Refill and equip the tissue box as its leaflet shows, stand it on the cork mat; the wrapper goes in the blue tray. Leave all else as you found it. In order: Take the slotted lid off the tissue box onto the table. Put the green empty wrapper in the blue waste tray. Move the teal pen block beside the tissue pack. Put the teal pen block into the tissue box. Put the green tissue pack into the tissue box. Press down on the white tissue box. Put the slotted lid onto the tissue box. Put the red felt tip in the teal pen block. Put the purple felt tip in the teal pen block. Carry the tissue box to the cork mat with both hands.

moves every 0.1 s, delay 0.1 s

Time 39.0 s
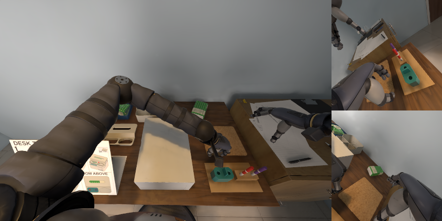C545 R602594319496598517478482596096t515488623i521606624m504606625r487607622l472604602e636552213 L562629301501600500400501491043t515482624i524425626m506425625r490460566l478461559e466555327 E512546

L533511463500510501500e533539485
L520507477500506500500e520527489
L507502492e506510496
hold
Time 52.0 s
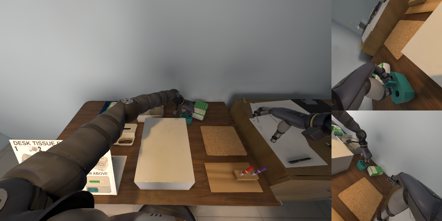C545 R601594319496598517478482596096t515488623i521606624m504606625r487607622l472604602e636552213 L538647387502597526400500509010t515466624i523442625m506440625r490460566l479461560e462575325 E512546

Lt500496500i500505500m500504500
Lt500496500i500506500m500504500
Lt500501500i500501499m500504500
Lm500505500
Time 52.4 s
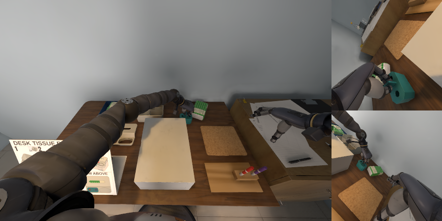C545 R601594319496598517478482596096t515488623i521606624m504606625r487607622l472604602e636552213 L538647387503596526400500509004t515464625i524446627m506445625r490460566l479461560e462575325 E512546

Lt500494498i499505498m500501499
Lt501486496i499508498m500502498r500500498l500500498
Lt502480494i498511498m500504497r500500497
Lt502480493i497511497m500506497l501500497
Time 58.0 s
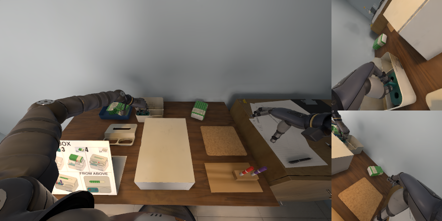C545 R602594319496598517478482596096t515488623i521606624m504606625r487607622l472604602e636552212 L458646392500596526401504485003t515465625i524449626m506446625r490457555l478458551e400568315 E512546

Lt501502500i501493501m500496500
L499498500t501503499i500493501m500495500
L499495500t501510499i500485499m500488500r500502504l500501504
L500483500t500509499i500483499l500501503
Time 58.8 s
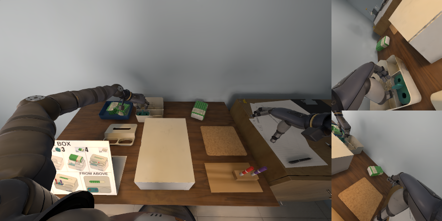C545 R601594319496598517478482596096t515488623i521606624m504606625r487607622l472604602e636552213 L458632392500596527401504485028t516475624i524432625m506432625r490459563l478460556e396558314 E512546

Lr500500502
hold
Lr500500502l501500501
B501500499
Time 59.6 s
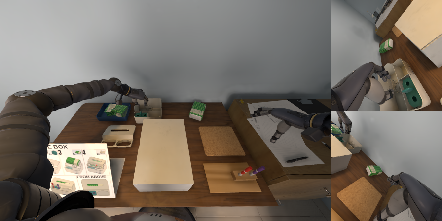C545 R602593320496598518478482596096t515488623i521606624m504606625r487607622l472604602e638552215 L458626393500596527401505485027t515475624i524432625m507432625r490459566l479461559e399558320 E512546

L503503505 B550498451
L502500500 B544498456
L499497496 B532499469
B515500485
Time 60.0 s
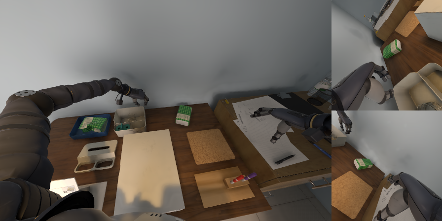C546 R602595318495599517478483596096t515488623i521606624m504606625r487607622l472604602e636551211 L458628391500597526401504485028t515475624i524432625m507432625r490459566l478461560e395557312 E512546

R497497497 L496498496501500499500 B503500491
B499500482
R499498498 L500498498 B499500465
R503501500 L504500501 B500500450
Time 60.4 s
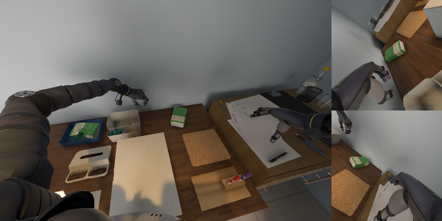C545 R602593319496598517478482596096t515488623i521606624m504606625r487607622l472604602e637552211 L458627392501596527401505485028t515475624i524432625m507432625r490459566l478461560e398558316 E512546

R504502500500500500500 B500500439
L503500500 B500500432
R500499498 B500500428
B500500428
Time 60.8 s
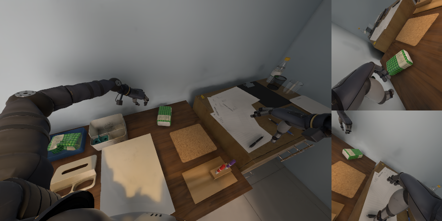C545 R602594319496598517478482596096t515488623i521606624m504606625r487607622l472604602e636551208 L458627392500596526401505485028t515475624i524432625m507432625r490459566l478461560e398558316 E512546

B500500431
B500500437
B500500447
B500500460
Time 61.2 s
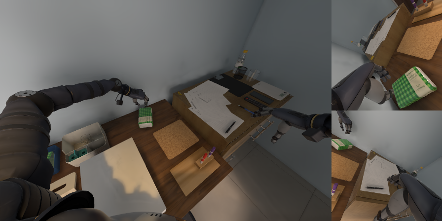C545 R602594319496598517478482596096t515488623i521606624m504606625r487607622l472604602e636551209 L458627392500596526401504485028t515475624i524432625m507432625r490459566l478461560e397558315 E512546

R498499500 L497500500 B500500474
L497500500
R498500502 L497500500
hold
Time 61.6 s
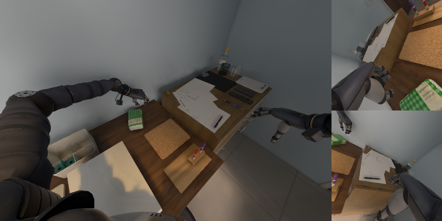C545 R602594319496598517478482596096t515488623i521606624m504606625r487607622l472604602e636552212 L458627392500596526401504485028t515475624i524432625m507432625r490459566l478461560e395558314 E512546

hold
hold
hold
Lt499502501i500496501m500499500
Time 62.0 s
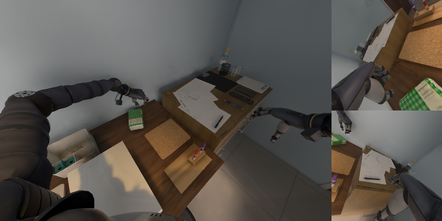C545 R602594319496598517478482596096t515488623i521606624m504606625r487607622l472604602e636552213 L458627392500596527401505485028t515475624i524432625m507432625r490459566l478461560e395558314 E512546

Lt499515502i500480500m500489501r500500503l501500501
Lt499537498i499464496m499470499r498491529l501500515
Lt500552487i498450486m498454492r496457548l497479540
Lt500546481i497457482m498452484r493418536l492437539
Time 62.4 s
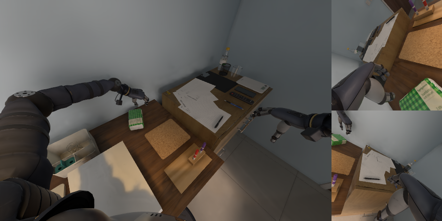C545 R602594319496598517478482596096t515488623i521606624m504606625r487607622l472604602e636552213 L458627392500596526401505485075t514499625i524406624m506413626r490458583l480462569e395558314 E512546

Lt499527485m498469486r497426513l489417509
Lt501510491r502456494l493436485
Lt501503496m499493495r504484493l498471480
Lt500502498m500496497r502490494l500491491
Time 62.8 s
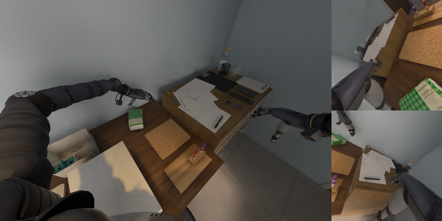C545 R602594319496598517478482596096t515488623i521606624m504606625r487607622l472604602e636552213 L458627392500596526401505485096t515535608i521371608m504373611r486378609l469381589e395558314 E512546

L492502498496499500500t500494505i500508507m500508507r501505505l503506507
L478506495489497500500t500488510i500512510m500512510r500510509
L467510493484495500500i500512510m500512510l502510510
L465510493482495499500t500490506i500507505m500506504r500504503
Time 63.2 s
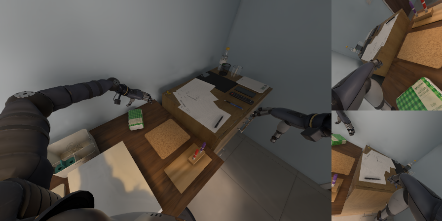C545 R602594319496598517478482596096t515488623i521606624m504606625r487607622l472604602e636552213 L451629390500599516402503482096t515528614i521379615m504380617r488380614l471383593e395559313 E512546

L473508495486496499500i500506504m500505503r500504503l500505504
L487504497493498500500t500496502l500503502
Lt500500501i500502501m500501500r500503502
Lt500502498i500505502m500503501
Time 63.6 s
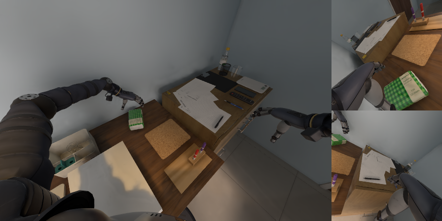C545 R602594319496598517478482596096t515488623i521606624m504606625r487607622l472604602e637552212 L442632388500600500403500477096t515520618i521386620m504386621r488385617l472389598e396561314 E512546

Lt500502499i500501500m500501501
L500507501t500499500i500502501m500500501
L500520501t500492503i500503501m500501500
L501529501t500498501i500499500m500501500e509512504
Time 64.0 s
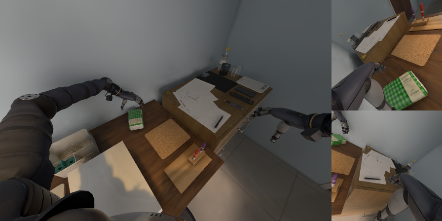C545 R602594319496598517478482596096t515488623i521606624m504606625r487607622l472604602e636552213 L442634388500600500403500477096t515521618i521389621m504387622r488386618l472389597e397563314 E512546

L501530501t500496502i500502501m500502501e510513504
L500529500t500502500i500497499m500499500e509515503
L500529499e510516503
L500528500t500502499
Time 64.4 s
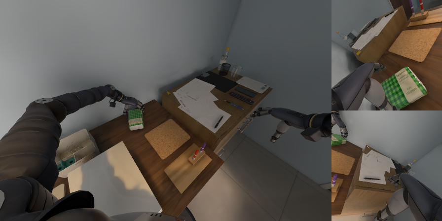C545 R602594319496598517478482596096t515488623i521606624m504606625r487607622l472604602e636552213 L442647388500600500403500477096t515518620i521389621m504388622r488386618l472389597e401569316 E512546

L500527500
L500528500
L500528500
L500521500
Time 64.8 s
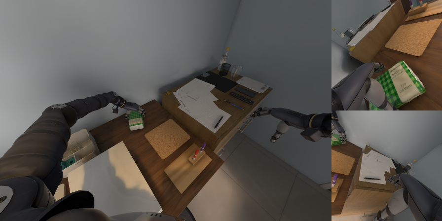C545 R602594319496598517478482596096t515488623i521606624m504606625r487607622l472604602e636552213 L443659388500600500403500477096t515519619i521387620m504387622r488386618l472389597e407577317 E512546

L500510500
hold
hold
hold
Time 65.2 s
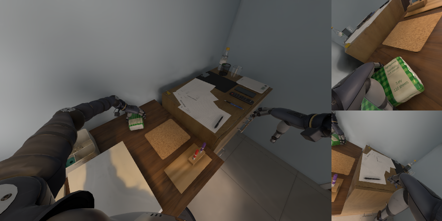C545 R602594319496598517478482596096t515488623i521606624m504606625r487607622l472604602e636552213 L443663388500600500403500477096t515519619i521387620m504387622r488386618l472389597e409579317 E512546

hold
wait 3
Lt500492505i500509505m500508504r500509504l500508506
Lt500489505i500512505m500512504r500512504l501510507
Lt500488504i500513504m500512503r500512503l501510506
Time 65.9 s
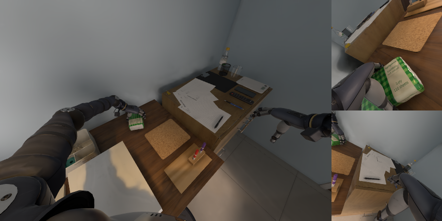C545 R602594319496598517478482596096t515488623i521606624m504606625r487607622l472604602e636552213 L443663388500600500403500477096t515515622i521394624m504393625r488393621l472395602e409579317 E512546

Lt500488503i500510502m500511501r500511501l501509505
Li500507501m500510500r500505500
L500500501t500505498i500506500m500505500r500505500l500503502
Lt500508497i500506500m500505500r500505500l500503501
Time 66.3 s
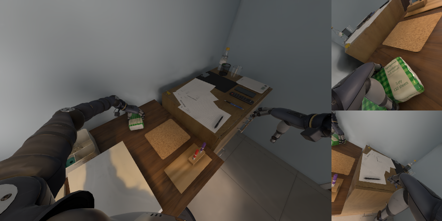C545 R602594319496598517478482596096t515488623i521606624m504606625r487607622l472604602e636552213 L443663388500600500403500477091t515509623i521403625m504404625r488402621l472403606e409579317 E512546

Lt500504499i500501500m500501500r500506500l500505502
Lt500489503i500505501m500502500
Lt500477506i500510502m500505500r500504500
Lt500470505i500515501m500507500
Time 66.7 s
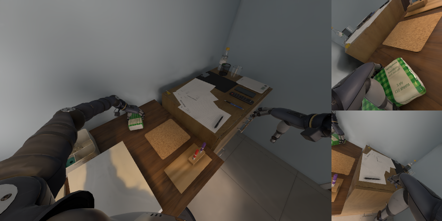C545 R602594319496598517478482596096t515488623i521606624m504606625r487607622l472604602e636552213 L443663388500600500403500477092t516512623i521405625m504406625r488407621l473408608e409579317 E512546

Lt500470504i500517500m500511499r500507500l500504501
Li500515499r500507500l500505501
Lt500478501i500514499m500508499r500508500l500505501
Lt500482500i500511499r500507500l499504500
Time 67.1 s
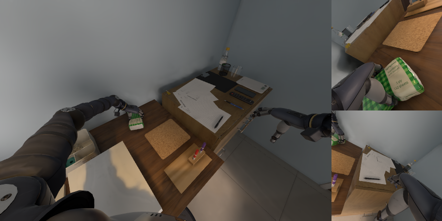C545 R602594319496598517478482596096t515488623i521606624m504606625r487607622l472604602e636552213 L443663388500600500403500477065t516496627i521416626m504415625r488412621l473414610e409579317 E512546

Lt499488500i500508500r500507500l499497499
Lt499494499i500505500m500502500r500506500l499495499
Lt499497499i500503500m500501500r500506500
Lt499498500i500502500r500501500
